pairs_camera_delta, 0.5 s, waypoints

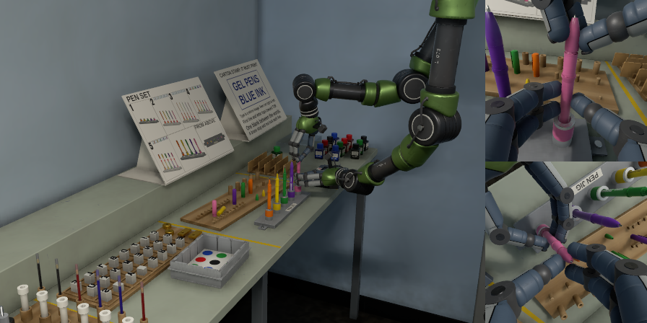R 187 -14 1884, -29 96 8, -74 -17 -65, 0, tips 0 -9 145, 12 10 147, -12 5 146. L 194 53 1896, -88 4 48, 45 -27 85, 7, tips 0 12 145, 12 -12 146, -12 -11 147. Base. Camera 1545, 0 -95 -30

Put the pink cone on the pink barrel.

R: position x=+7 y=+1 z=-3 rotation rx=-0.5 ry=+68.5 rz=+21.4 grip=+1 thumb thumb_x=+0 thumb_y=+3 thumb_z=-1 index index_x=+0 index_y=-6 index_z=-2 middle middle_x=+0 middle_y=+0 middle_z=+0 | L: position x=+0 y=+0 z=+0 grip=-7 thumb thumb_x=+0 thumb_y=-4 thumb_z=-2 index index_x=+0 index_y=+4 index_z=-1 middle middle_x=+0 middle_y=+4 middle_z=-1
